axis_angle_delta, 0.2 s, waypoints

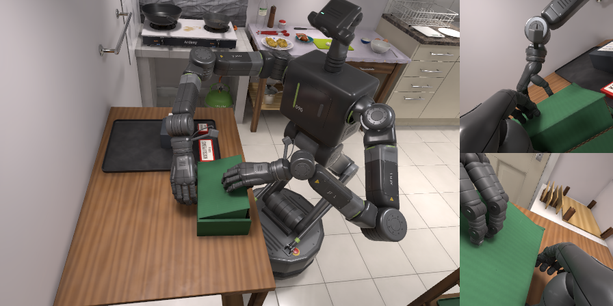R 586 -23 63, -16 12 -98, 63 78 0, 61, tips 15 9 124, 21 84 125, 4 84 125, -13 85 121, -28 87 109. L 478 57 110, 21 -35 -91, -76 53 -38, 59, tips 15 -7 125, 21 -79 125, 4 -84 125, -12 -81 121, -28 -79 109. Base. Camera 934 473 801, -52 -53 -68, -77 63 10

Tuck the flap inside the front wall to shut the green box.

right position: 0.0 0.0 0.0; rotation: 0.00 0.35 -0.94 0.1; gripper: 6.0; thumb: 0.3 0.0 0.1; index: -0.1 0.0 0.0; middle: 0.0 0.0 0.0; ring: 0.0 0.0 0.0; little: 0.0 0.0 0.0
left position: -0.4 0.2 0.0; rotation: 0.54 0.84 0.06 8.1; gripper: 6.1; thumb: 0.0 0.1 0.0; index: 0.0 -0.1 0.0; middle: 0.0 -0.1 0.0; ring: 0.0 -0.1 0.1; little: 0.0 -0.1 0.0
base: 0.0 0.0 0.0
